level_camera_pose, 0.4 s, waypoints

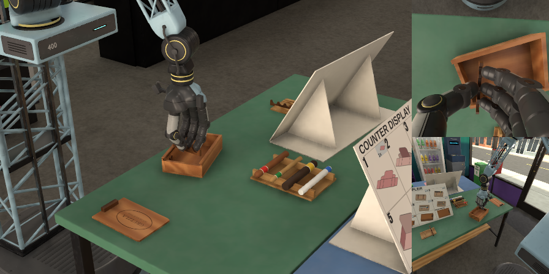R -84 809 1528, 0 100 0, 63 1 77, 1, tips 0 -15 175, 30 10 178, 0 10 178, -30 9 178. Base. Camera 893, -2 46 89, 100 4 0
R479702632500600500563501577001t500500500i500500500m500500500r500500500 B500500500

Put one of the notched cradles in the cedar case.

R479704633500600500562500578000t500505497i500497499m500494497r500497499
